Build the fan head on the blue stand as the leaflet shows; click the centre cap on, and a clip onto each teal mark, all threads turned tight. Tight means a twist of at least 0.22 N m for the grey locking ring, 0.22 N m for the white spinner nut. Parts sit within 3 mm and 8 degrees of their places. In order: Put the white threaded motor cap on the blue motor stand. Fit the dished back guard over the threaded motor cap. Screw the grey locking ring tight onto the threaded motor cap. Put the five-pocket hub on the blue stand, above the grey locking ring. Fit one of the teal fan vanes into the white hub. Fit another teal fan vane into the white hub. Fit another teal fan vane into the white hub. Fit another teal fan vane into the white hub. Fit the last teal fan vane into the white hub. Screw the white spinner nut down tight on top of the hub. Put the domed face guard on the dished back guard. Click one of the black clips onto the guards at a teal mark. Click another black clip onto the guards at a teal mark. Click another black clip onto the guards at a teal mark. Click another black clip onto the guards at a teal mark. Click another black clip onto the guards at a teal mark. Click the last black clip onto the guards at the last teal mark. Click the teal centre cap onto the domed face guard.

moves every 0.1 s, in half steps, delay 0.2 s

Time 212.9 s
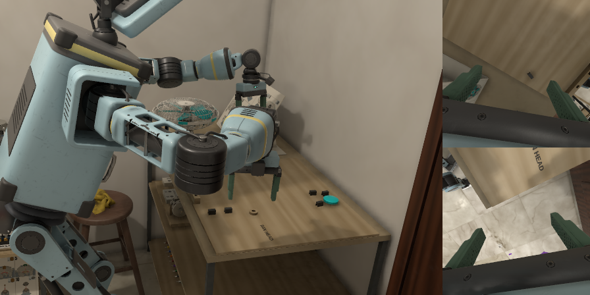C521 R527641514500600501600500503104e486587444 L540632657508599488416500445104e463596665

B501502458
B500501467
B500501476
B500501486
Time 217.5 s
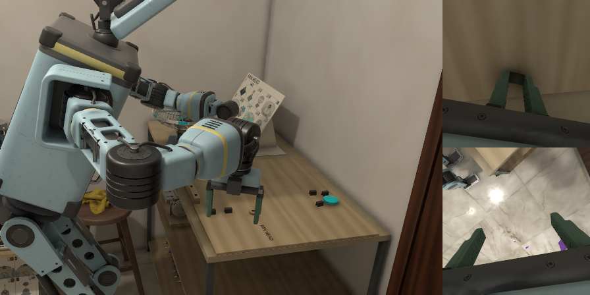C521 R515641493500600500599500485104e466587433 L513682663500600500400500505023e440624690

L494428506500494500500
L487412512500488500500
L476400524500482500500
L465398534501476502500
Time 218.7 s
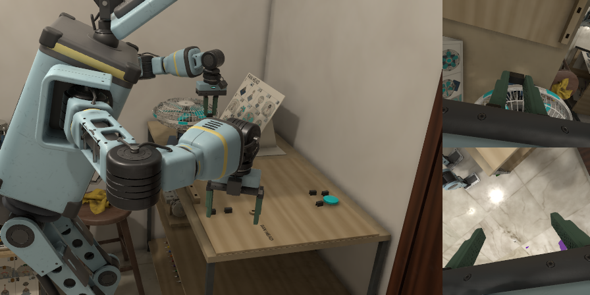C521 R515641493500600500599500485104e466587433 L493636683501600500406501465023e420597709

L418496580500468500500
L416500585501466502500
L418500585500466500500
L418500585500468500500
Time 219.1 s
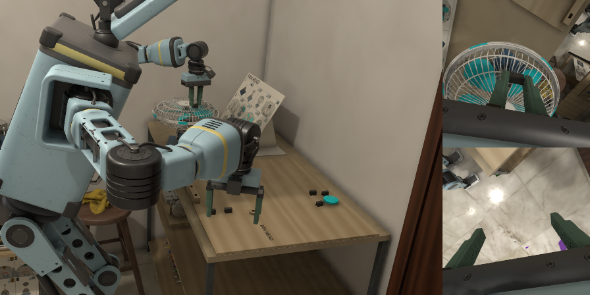C521 R515641493500600501599500485104e466588433 L476634700500600500418501443023e398587712

L415500584500470500500
L416500585500470500500
L418500585500472500500
L420502580500476500500
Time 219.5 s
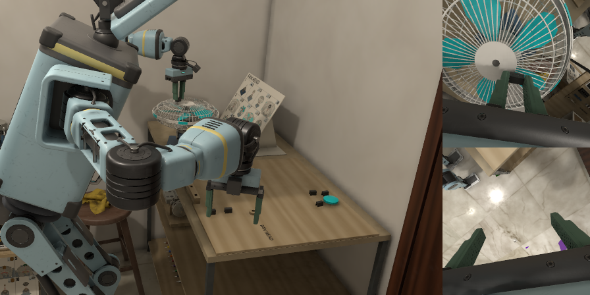C521 R515641493500600501599500485104e466588433 L455633721501600500436500423023e379573709

L433504567500482500500
L449506552501488502500
L472514530501494502500
L489518512
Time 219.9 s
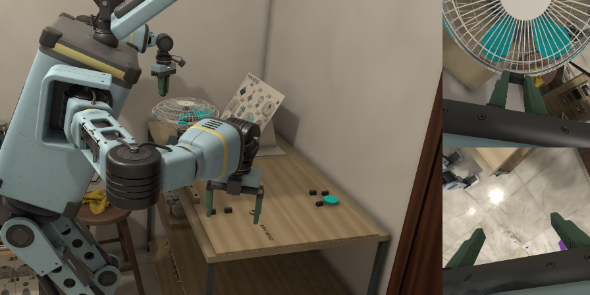C521 R515641493500600500599500485104e466588433 L440634735500600500448500415023e370566705

L497512503
hold
hold
hold
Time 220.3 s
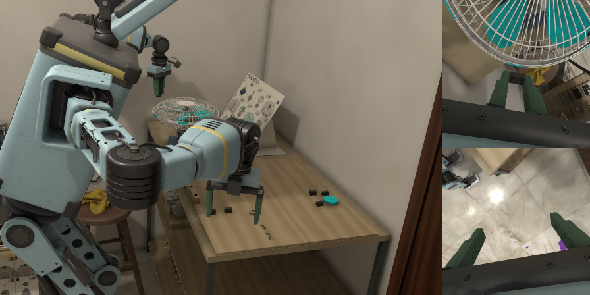C521 R515641493500600500599500485104e466588433 L439637737500600500448500414023e370566705

L505518496
L511536494
L509538495
L506530498
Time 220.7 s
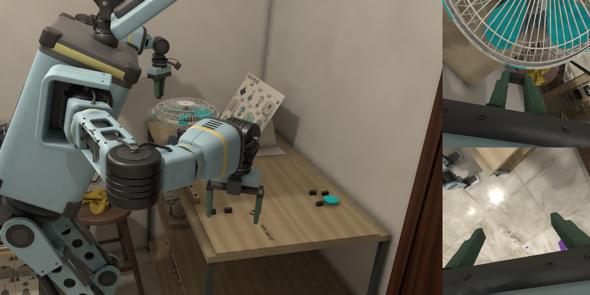C521 R515641493500600500599500485104e466588433 L440641736500600500448500414023e371567706

L502522499
L500516500
L500512500
L500512500
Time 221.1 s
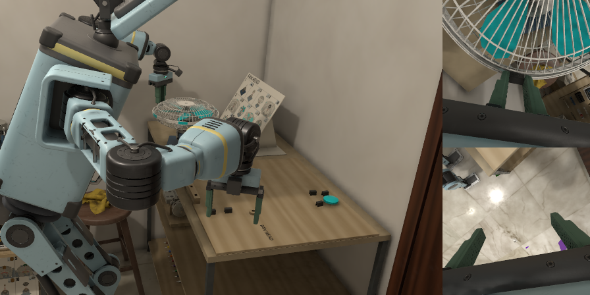C521 R515641493500600500599500485104e466588433 L440646736500600500448500414023e373568706

L496514501496500493500
L493518504491500486500
L493522504490500482500
L495524504491500484500
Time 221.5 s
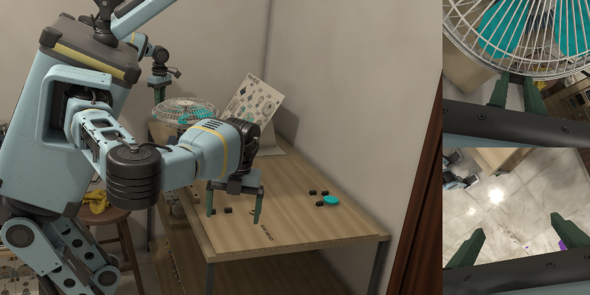C521 R515641493500600500599500485104e466588433 L439649737505600497448500414023e371568706

L500524500494500489500
L501526497497500497500
hold
hold
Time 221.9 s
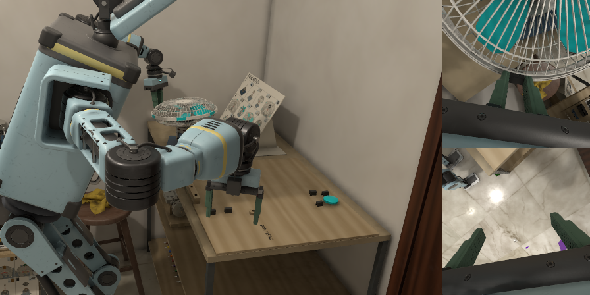C521 R515642492500600501599500485104e466588433 L439651737514599493449501414023e370568705

hold
L501514497
L503504497502500506507
L507492496506500513500
L510480493510500518500
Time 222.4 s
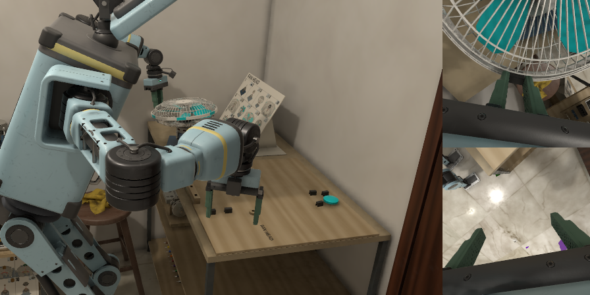C521 R515642493500600500599500485104e466588433 L439651737510599495449501414023e370568705

L513472489513500521500
L512470492510500520500
L507480496506500513500
hold
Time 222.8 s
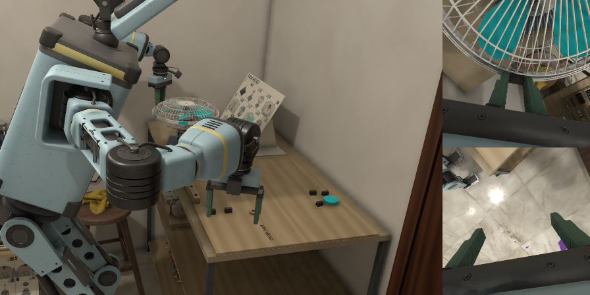C521 R515641493500600500599500485104e466588433 L441645736497600502449500414023e374568707

hold
hold
L498508501496500495500
L497516503495500491500
L496512501496500493500
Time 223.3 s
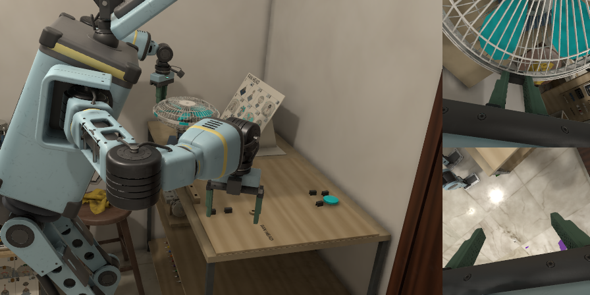C521 R515641493500600500599500485104e466588433 L441645736496600503449500414023e374568707

L500504500497500497510
L502500499500500500509
hold
hold
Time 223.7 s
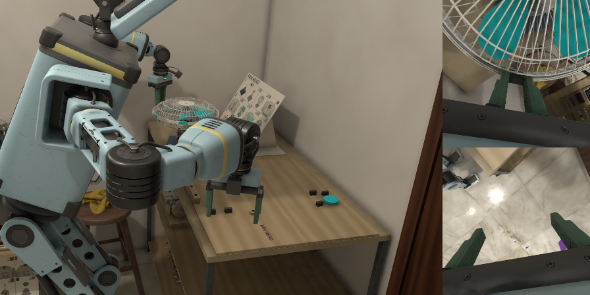C521 R515641493500600500599500485104e466588433 L441647736500600500449500414032e373568706

hold
hold
L498478501e493502498
L499454498500502500506
L506444486
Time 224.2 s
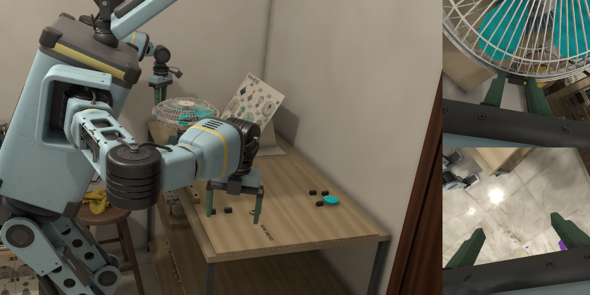C521 R515642493500600500599500485104e466588433 L441645736500600501449500414032e373568706

L513450469500502500500
L527464441500506500500
L540480414500508500500
L549492396498510501500
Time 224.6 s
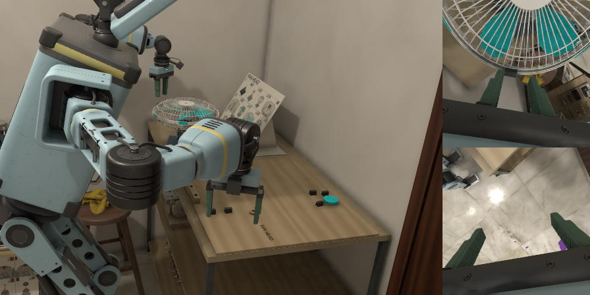C521 R515641493500600500599500485104e466588433 L444635729500600501447501415038e371567705

L551498389498510501500
L554500386500512500500
L553500389500512500500
L552502387500514500500
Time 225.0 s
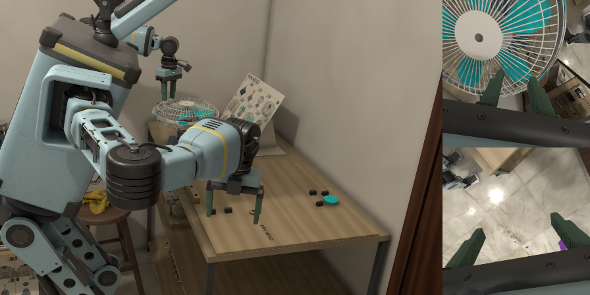C521 R515641493500600500599500485104e466588433 L455633705500600501440501420038e378572708

L552502387498514501500
L553504389498514501500e604582509
L555506388500514500500e615580499
L553512389500516500500
